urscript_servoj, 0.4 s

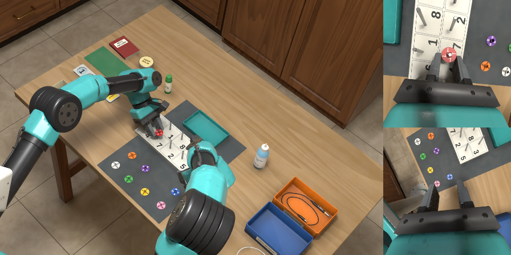R joints -8 24 112 25 26 105, 573 -156 185, 31 53 -79, 86 -51 0, 40. L joints -8 64 58 20 68 74, 753 61 44, -17 -60 -78, -96 28 -1, 27. Camera -246 -461 1549, 57 22 -79, 47 -88 10
servoj([-0.1434, 0.4121, 1.9610, 0.4314, 0.4533, 1.8285]) # right
rq_move(146) # right
servoj([-0.1331, 1.1137, 1.0043, 0.3461, 1.1799, 1.2935]) # left
rq_move(180) # left

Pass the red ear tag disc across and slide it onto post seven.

servoj([-0.1898, 1.0882, 1.0914, 0.1127, 1.0664, 1.4406]) # left
rq_move(185) # left
